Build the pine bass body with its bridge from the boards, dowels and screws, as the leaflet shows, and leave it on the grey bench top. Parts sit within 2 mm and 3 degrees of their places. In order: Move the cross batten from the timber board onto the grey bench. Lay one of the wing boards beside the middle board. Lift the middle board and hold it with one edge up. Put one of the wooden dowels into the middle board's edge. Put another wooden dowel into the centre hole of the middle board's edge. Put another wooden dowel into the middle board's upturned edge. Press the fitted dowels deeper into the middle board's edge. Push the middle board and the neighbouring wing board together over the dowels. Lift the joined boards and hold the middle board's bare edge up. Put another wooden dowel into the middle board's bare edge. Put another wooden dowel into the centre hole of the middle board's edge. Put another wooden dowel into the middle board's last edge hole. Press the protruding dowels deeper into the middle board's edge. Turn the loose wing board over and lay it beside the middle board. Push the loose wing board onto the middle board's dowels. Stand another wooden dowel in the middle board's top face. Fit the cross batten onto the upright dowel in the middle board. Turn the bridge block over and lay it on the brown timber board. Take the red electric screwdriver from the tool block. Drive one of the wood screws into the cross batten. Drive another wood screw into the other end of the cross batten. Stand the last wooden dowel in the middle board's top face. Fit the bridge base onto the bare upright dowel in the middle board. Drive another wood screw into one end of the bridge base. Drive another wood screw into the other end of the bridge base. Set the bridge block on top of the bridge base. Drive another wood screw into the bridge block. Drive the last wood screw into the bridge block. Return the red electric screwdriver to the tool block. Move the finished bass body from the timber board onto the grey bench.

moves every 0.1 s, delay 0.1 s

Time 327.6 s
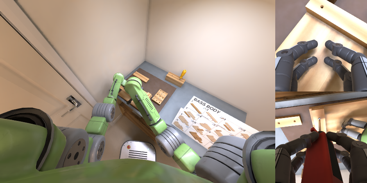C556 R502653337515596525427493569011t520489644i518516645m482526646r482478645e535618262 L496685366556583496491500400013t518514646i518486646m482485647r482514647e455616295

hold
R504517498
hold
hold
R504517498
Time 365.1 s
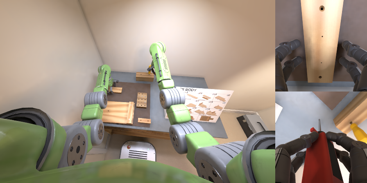C556 R539640391518596519439496579011t520489644i518516645m482526646r482478645e539596304 L434689382500600500491500400076t518546647i518454647m482454646r482546647e443609307

Ri504460474m504456476r504544474 L501504499
Ri504460474m504456476r504544474
Ri504460474m504456476r504544474 L500499498
Ri504460474m504456476r504544474
Ri504460474m504456476r504544474 Lt500499500i500501500m500501500r500499500
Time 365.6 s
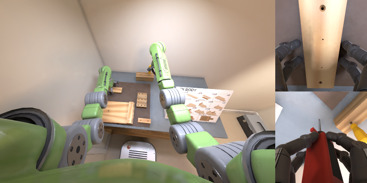C556 R539640391518596519439496579011t520489644i518516645m482526646r482478645e539596304 L433692382500600500491500400076t518546647i518454647m482454646r482546647e443610307

Ri504460474m504456476r504544474 Lt500494500i500506500m500507500r500494500
Ri504460474m504456476r504544474 Lt500488500i500511500m500512500r500489500
Ri504460474m504456476r504544474 Lt500489500i500512500m500512500r500488500
Ri504460474m504456476r504544474 Lt500495499i500508499r500492499
Ri504460474m504456476r504544474 Lt500484496i500524494m500525494r500476494
Ri504460474m504456476r504544474 Lt500471491i500541486m500542485r500459486
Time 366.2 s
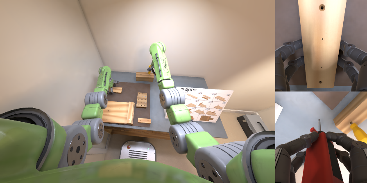C556 R539640391518596519439496579011t520489644i518516645m482526646r482478645e539596304 L433692382500600500491500400059t518537647i518463647m482463647r482537647e443610307

Ri504460474m504456476r504544474 Lt500465488i500548480m500549479r500452480
Ri504460474m504456476r504544474
Ri504460474m504456476r504544474
Ri504460474m504456476r504544474 Lt500467489i500547481r500454481
Ri504460474m504456476r504544474 Lm500547480
Ri504460474m504456476r504544474
Ri504460474m504456476r504544474
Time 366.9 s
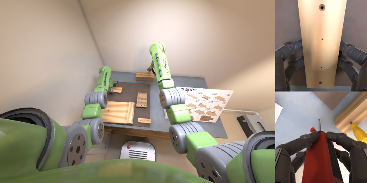C556 R539640391518596519439496579011t520489644i518516645m482526646r482478645e539596304 L433692382500600500491500400057t518536646i518463646m482464646r482536646e443610307

Ri504460474m504456476r504544474
Ri504460474m504456476r504544474 L501498498
Ri504460474m504456476r504544474 L501497498i500546482m500547481r500455482
Ri504460474m504456476r504544474
Ri504460474m504456476r504544474
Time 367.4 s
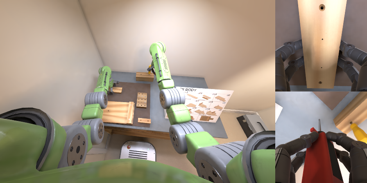C556 R539640391518596519439496579011t520489644i518516645m482526646r482478645e539596304 L434691382500600500491500400057t518536646i518463646m482464646r482536646e443610307

Ri504460474m504456476r504544474
Ri504460474m504456476r504544474
Ri504460474m504456476r504544474 L501496498
Ri504460474m504456476r504544474 L501488498
Ri504460474m504456476r504544474 L501479498
Ri504460474m504456476r504544474 L500469499
Ri504460474m504456476r504544474 L500464498
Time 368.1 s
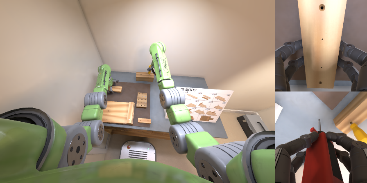C556 R539640391518596519439496579011t520489644i518516645m482526646r482478645e539596304 L434686382500600500491500400057t518536646i518463646m482464646r482536646e443609306

Ri504460474m504456476r504544474 L501465498
Ri504460474m504456476r504544474 L501471498
Ri504460474m504456476r504544474 L500478498
Ri504460474m504456476r504544474 L500484499
Ri504460474m504456476r504544474 L500491499
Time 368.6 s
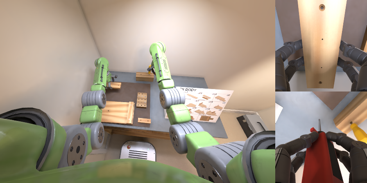C556 R539640391518596519439496579011t520489644i518516645m482526646r482478645e539596304 L433671382500600500491500400057t518536646i518463646m482464646r482536646e443603305

Ri504460474m504456476r504544474
Ri504460474m504456476r504544474 L501498498
Ri504460474m504456476r504544474
Ri504460474m504456476r504544474 B498500500
Ri504460474m504456476r504544474 B488500500
Ri504460474m504456476r504544474 B473500500
